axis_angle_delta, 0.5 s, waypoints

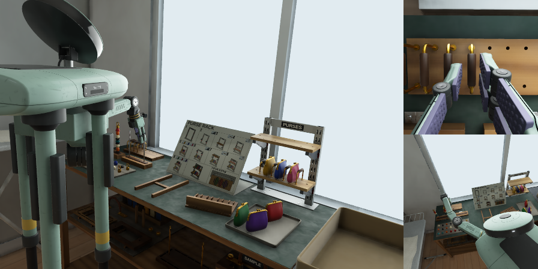R 976 90 878, 30 -15 -94, -44 -90 0, 21. Base. Camera -740 -621 1354, 96 19 -23, 21 -98 6

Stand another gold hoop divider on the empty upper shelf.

position: 0.1 -0.3 -3.1; rotation: -0.16 -0.94 0.29 0.1
base: 0.0 0.0 0.0
